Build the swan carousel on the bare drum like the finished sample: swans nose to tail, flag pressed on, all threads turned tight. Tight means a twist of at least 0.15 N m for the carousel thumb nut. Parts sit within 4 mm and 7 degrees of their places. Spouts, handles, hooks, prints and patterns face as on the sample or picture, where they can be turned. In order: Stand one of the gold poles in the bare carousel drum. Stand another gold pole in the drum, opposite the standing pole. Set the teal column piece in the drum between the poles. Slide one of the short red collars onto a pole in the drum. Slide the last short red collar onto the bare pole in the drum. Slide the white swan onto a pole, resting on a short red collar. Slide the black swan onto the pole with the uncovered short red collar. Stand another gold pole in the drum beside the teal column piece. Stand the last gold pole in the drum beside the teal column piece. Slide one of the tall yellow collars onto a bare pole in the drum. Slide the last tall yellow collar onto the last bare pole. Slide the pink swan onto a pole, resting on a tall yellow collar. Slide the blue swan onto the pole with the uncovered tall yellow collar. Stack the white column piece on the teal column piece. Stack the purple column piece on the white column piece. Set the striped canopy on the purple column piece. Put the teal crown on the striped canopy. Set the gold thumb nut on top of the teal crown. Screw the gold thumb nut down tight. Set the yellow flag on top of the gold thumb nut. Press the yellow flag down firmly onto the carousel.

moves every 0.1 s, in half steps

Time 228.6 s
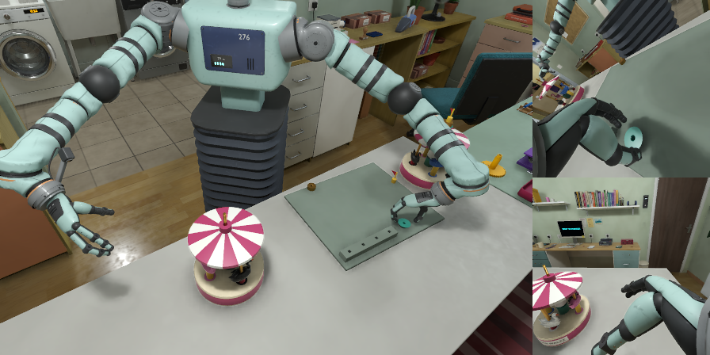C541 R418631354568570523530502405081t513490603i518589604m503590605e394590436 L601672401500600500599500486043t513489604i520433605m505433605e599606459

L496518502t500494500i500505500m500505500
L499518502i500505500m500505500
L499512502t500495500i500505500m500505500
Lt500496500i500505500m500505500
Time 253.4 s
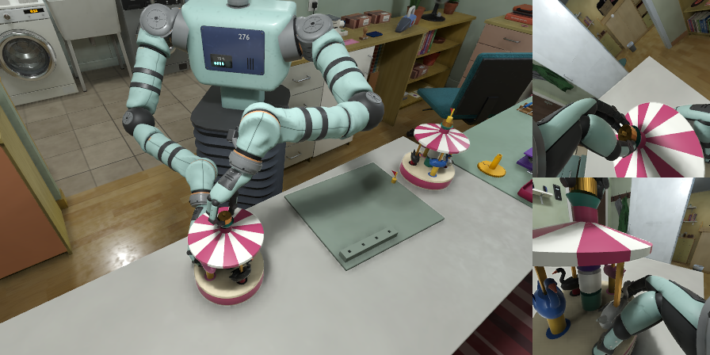C541 R468668369551574456443491418081t513491602i518589604m504589605e403629456 L478627360500600500571500571020t512477604i520445605m505445605e556594415

Rt498503500 L499498502500598500500
L500498500500598500500
Rt496503501 L500498500500600500500
R501508503t497503501m497492502 L497498501500598500500
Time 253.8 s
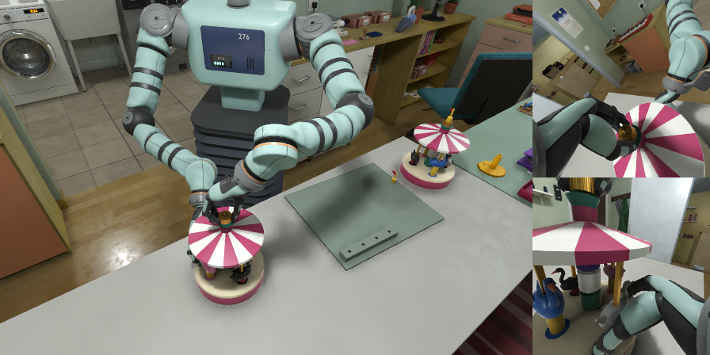C541 R468668369551574456443491418081t514491602i518589604m504588605e403629456 L478627360500600500600500504020t512477604i521445606m505445605e550594413

Rt500502501 L497498501500592500500
R501510503t497503500 L498496503498584499500
Rt496502500 L498496503498566499500
L498498503498546499500
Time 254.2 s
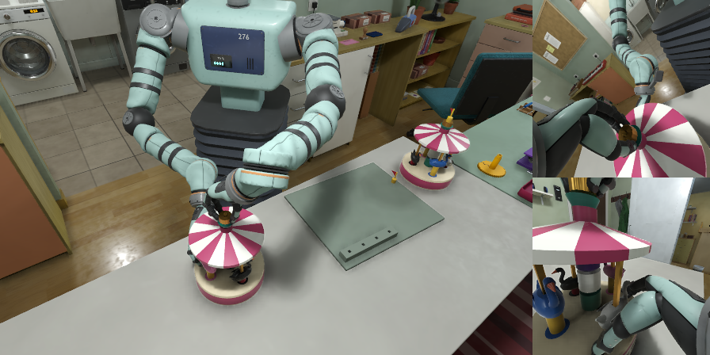C541 R468668369551574456443491418081t515492602i518589604m504588605e403629456 L478627360499600500587501450020t513478604i520445606m505446605e531588410

Rt497502500m496493502 L498498503498528499500
L499496502499514497500
Rt496502500 L499496502499506497500
Rm496493501 Lm501503499
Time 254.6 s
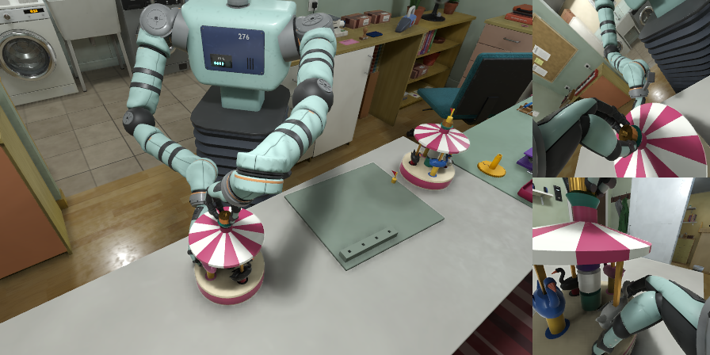C541 R468668369551574456443491418081t514492602i518589604m504589606e403629457 L478627360499600500581501441020t513478605i520445606m505446605e524584410

hold
Rt499502500m496494501 L501498503
Rt496502500
Rt497502500
Rt496502500m495495501
